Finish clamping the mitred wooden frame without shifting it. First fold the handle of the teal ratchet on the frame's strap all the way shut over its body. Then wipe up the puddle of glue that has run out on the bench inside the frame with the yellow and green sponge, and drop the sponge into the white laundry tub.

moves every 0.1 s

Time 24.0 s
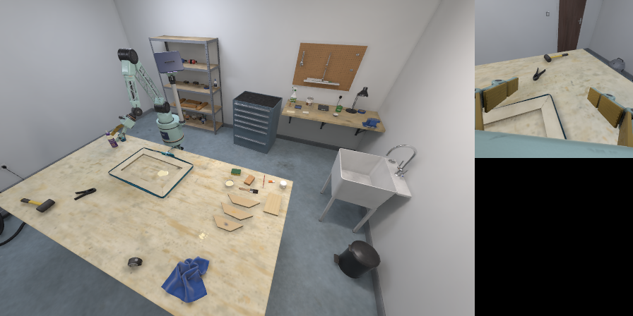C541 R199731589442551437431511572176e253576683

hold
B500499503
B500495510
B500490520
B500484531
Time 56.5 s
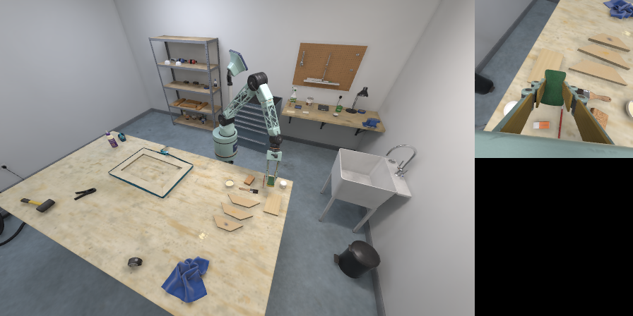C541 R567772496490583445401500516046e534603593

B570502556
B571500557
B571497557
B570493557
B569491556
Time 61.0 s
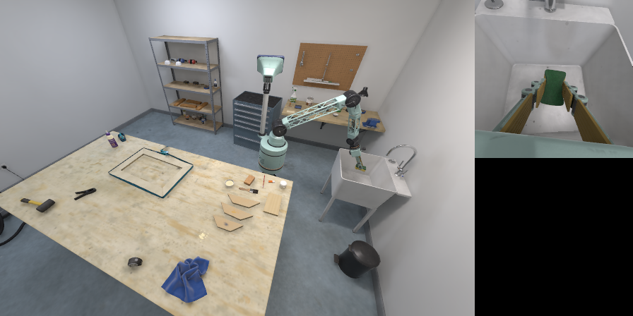C541 R835827591549583471450499413046e743647618

R513548498
R512548499
R510548499
R509547499
R509545499
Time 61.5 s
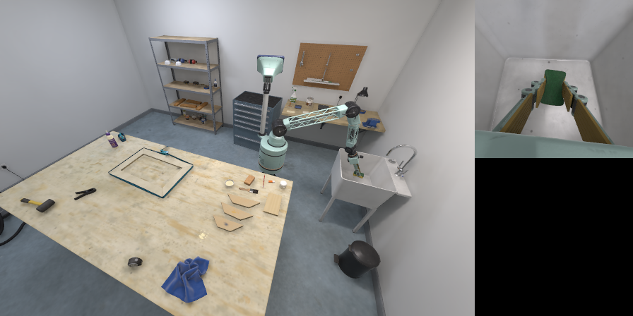C541 R840851591549582472450499413046e754672617

R507536499
R505526499500500499540
R502513499500500499540
R501503500500499499540
R500499500500499499540
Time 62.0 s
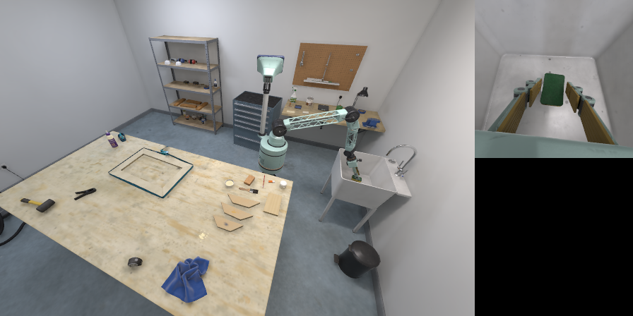C541 R842862590550582472451500413076e757683617

R500500500500500500531
hold
hold
hold
hold
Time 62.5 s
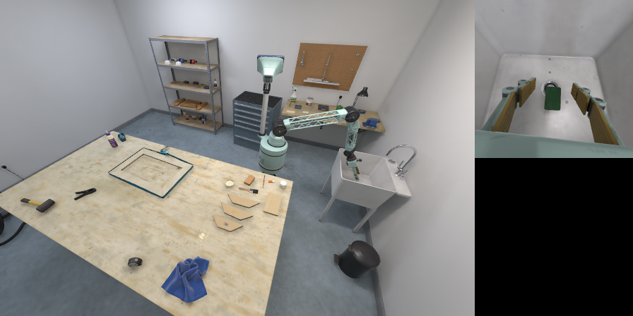C541 R842863590550582471451500413100e757683617

hold
R497486500
R493471501500500499500
R490459501
R490457501
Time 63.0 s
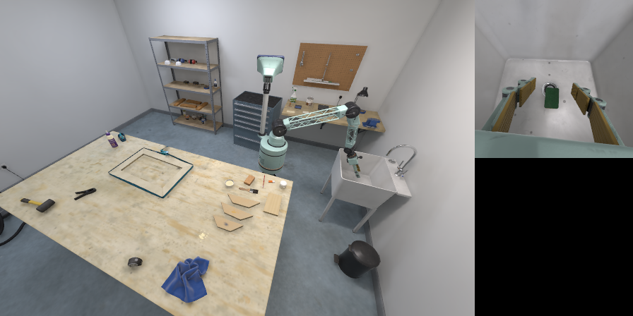C541 R839849591551581472451501413100e754673617

R489455501
R488454501
R489455501
R489455501
R489454501
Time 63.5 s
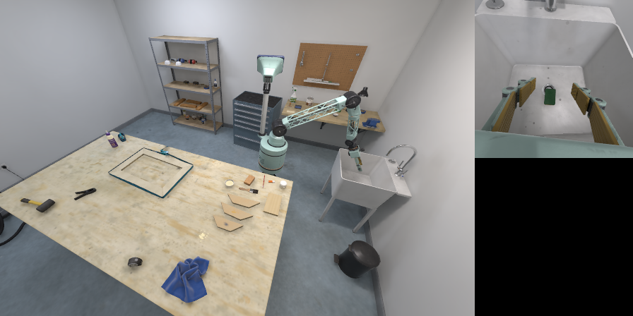C541 R833824591551581472451501413100e744649618

R489454501
R489456501
R490459501
R491465501
R493475501
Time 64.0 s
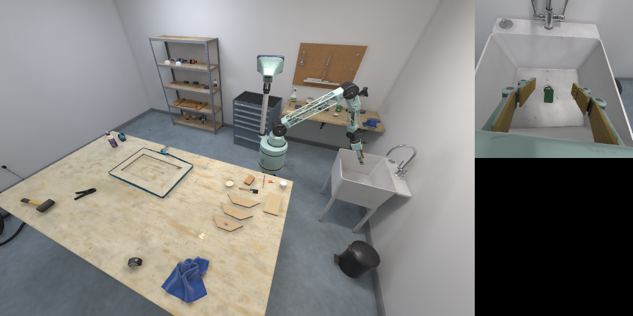C541 R828802592551581472451501413100e732629619

R497488500
hold
hold
R500499500
hold
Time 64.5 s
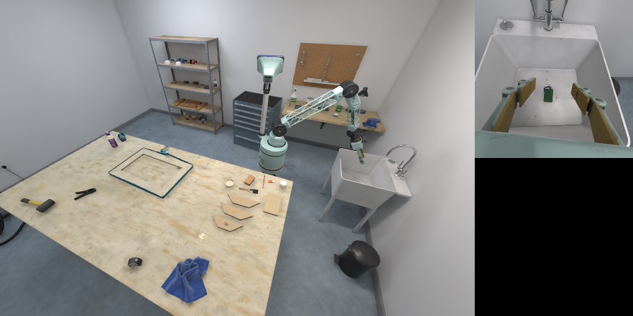C541 R827800592550582472451500413100e730627619

hold
hold
hold
hold
hold
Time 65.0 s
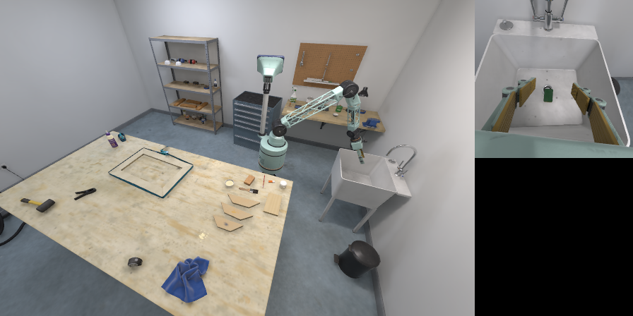C541 R827800592550582471451500413100e730627619

hold
hold
hold
hold
hold
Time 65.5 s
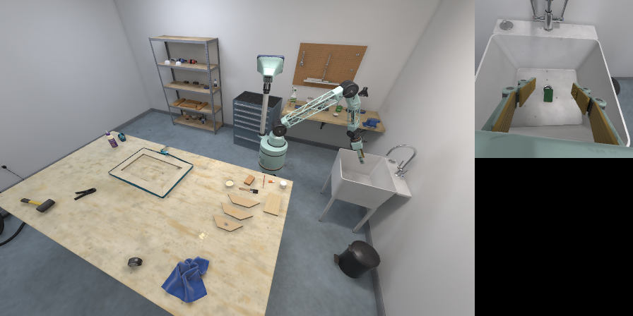C541 R827800592550582471451500413100e730627619

done
